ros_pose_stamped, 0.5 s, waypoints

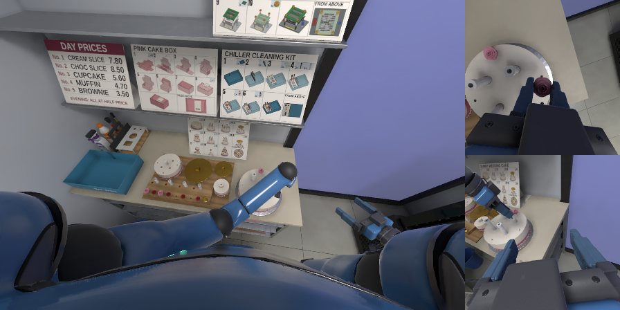R 331 -465 291, 81 42 -41, 46 -89 0, 94. L 475 -230 201, 28 -19 -94, -56 -83 0, 31. Base. Camera 102 4 940, 58 4 -82, 7 -100 0
right_pose: {position: {x: 0.3312, y: -0.4648, z: 0.2912}, orientation: {x: -0.814, y: -0.198, z: -0.530, w: 0.126}}
right_gripper: {position: 0.0940}
left_pose: {position: {x: 0.4747, y: -0.2302, z: 0.2007}, orientation: {x: 0.943, y: -0.286, z: 0.165, w: 0.050}}
left_gripper: {position: 0.0309}
base: {forward: 0.0000, left: 0.0000, turn_left: 0.000}

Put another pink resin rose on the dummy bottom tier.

right_pose: {position: {x: 0.3315, y: -0.4643, z: 0.2913}, orientation: {x: -0.814, y: -0.199, z: -0.531, w: 0.126}}
left_pose: {position: {x: 0.4750, y: -0.2342, z: 0.1307}, orientation: {x: 0.942, y: -0.285, z: 0.168, w: 0.053}}
left_gripper: {position: 0.0008}
base: {forward: 0.0002, left: 0.0001, turn_left: 0.000}
